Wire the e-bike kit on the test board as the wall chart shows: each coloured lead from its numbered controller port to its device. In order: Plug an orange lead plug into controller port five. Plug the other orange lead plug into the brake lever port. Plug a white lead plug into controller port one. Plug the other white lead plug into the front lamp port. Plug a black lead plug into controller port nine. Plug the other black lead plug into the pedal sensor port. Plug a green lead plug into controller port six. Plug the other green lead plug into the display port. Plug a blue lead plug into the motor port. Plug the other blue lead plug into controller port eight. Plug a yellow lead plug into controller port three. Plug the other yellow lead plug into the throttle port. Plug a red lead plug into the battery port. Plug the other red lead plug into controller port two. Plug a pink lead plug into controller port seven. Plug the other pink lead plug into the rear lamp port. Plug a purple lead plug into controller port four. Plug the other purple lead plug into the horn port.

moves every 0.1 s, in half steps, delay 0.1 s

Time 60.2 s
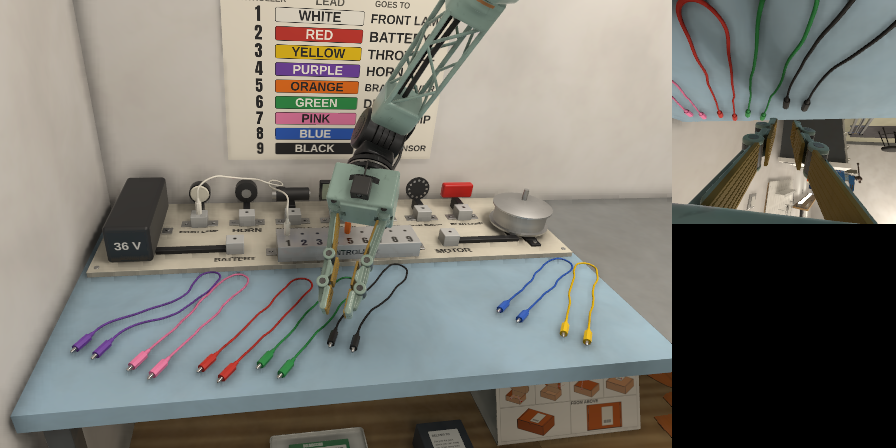C529 R512624405480557420597500475027e579480422

R498512500500500500492
R498524500
R498538500
R500542500500498500500
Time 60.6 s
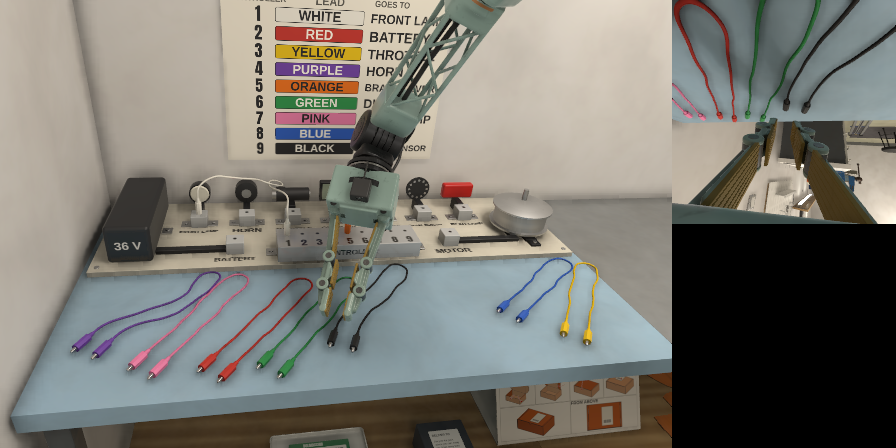C529 R512626405480557420597500476023e578482423

R500538500
R498530500
R500520500
R500512500
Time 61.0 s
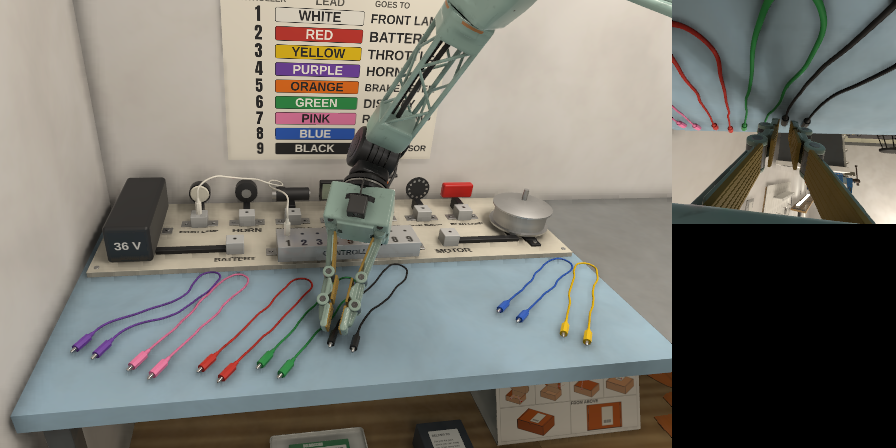C529 R512634405481557420597500477019e576490424

R500506500502500500500
hold
R500502500502500500491
R500502500500500500491
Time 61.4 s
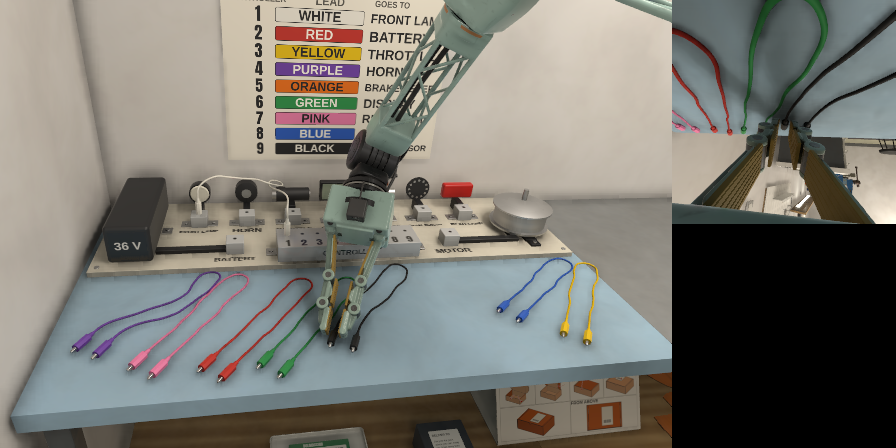C529 R512635405481557420597500477019e576490424

R500502500500500500491
hold
R501502498500500500494
R502502500500500500494
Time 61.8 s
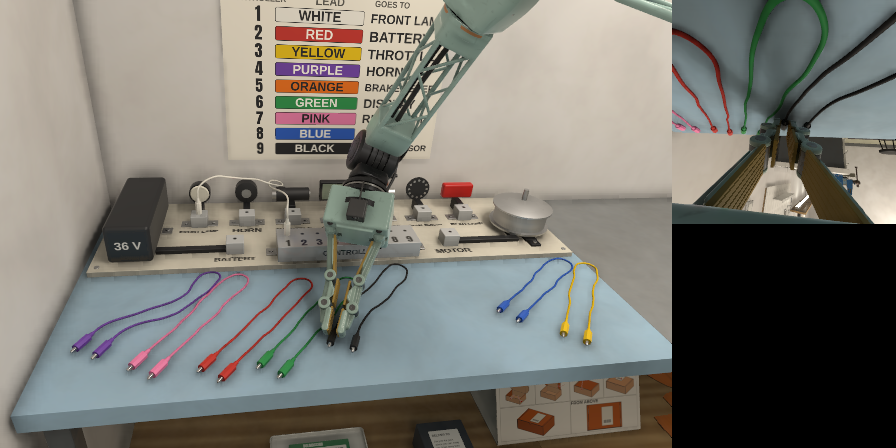C529 R512635405481557420597500477012e576490424

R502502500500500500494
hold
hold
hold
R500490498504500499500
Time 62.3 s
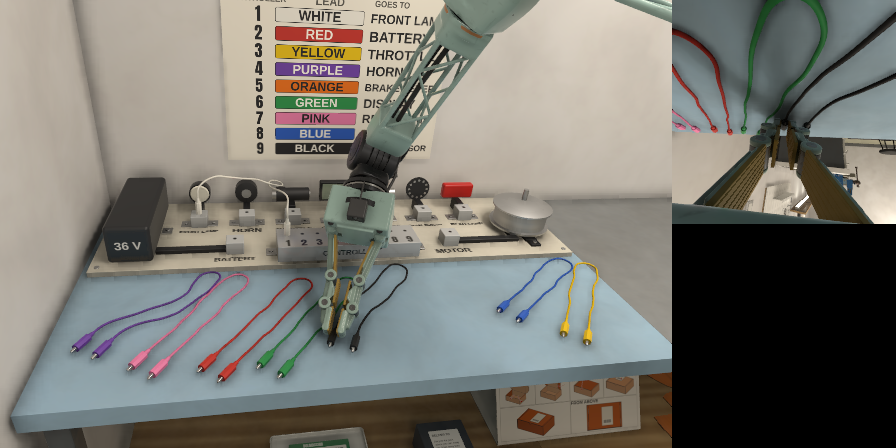C529 R512635405481557420597500477011e576490424

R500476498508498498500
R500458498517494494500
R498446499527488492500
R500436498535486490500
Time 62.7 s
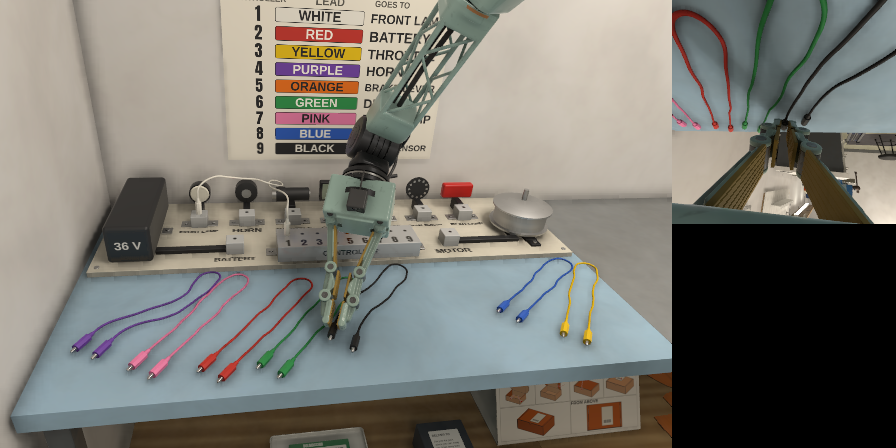C529 R512628405484565425598500479012e576478419

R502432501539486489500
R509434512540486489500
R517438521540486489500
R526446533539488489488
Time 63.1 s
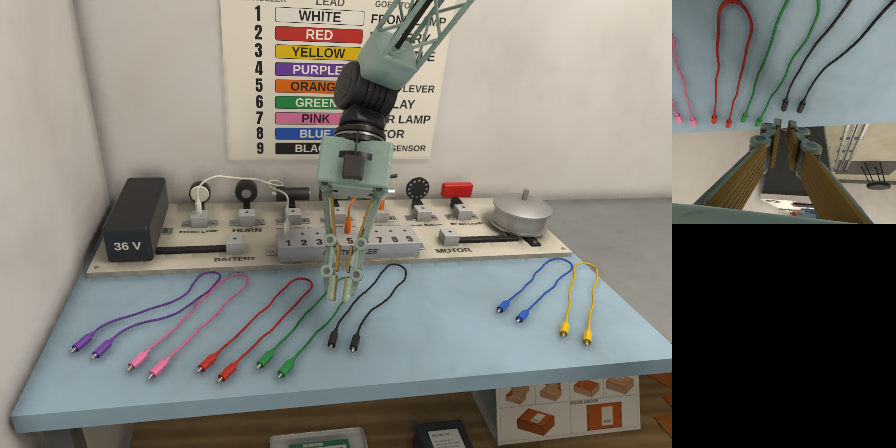C529 R513616406493581441599499486006e577460408

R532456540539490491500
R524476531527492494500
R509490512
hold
